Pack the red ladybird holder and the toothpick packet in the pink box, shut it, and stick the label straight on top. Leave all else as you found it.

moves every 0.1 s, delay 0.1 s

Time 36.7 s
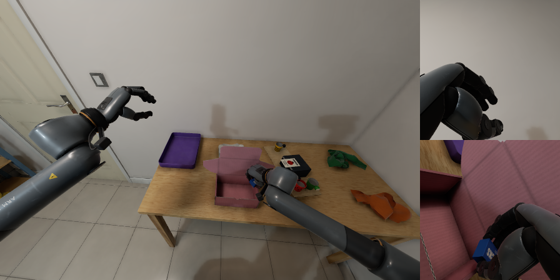C540 R550647342517598513452496588029t516524623i526570625m506570625r486543556e614597245 L450553351548555568483582445024t516474624i525433625m506433624r486432621e377580236

R468511506498490498500
R483506503499494499500
R494501501
hold
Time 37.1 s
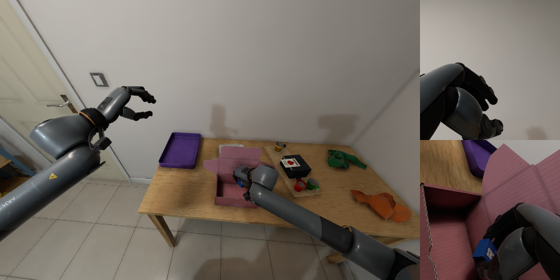C540 R539651344519597513442500581029t516524623i526570625m506570625r486543556e608602254 L450553351549555568483582445024t516474624i525433625m506433624r486432621e377580235

hold
hold
hold
R501513500
R501527500
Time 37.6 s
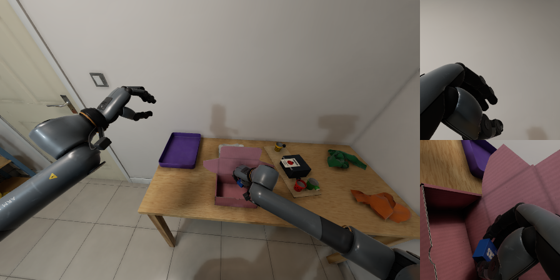C540 R539651344518597514442500581029t516524623i526570625m506570625r486543556e608602255 L450553351549555568483582445024t516474624i525433625m506433624r486432621e377580236

R500535499
R500537499
R500534500
R500529500
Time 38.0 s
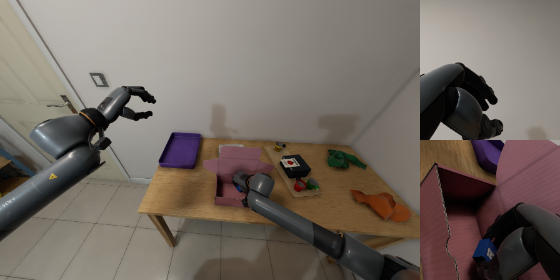C540 R539665344518597513442500581029t516524623i526570625m506570625r486543556e604606252 L450553351549555568483582445024t516474624i525433625m506433624r486432621e377580236

R500523500
R500517499
R500509499
hold
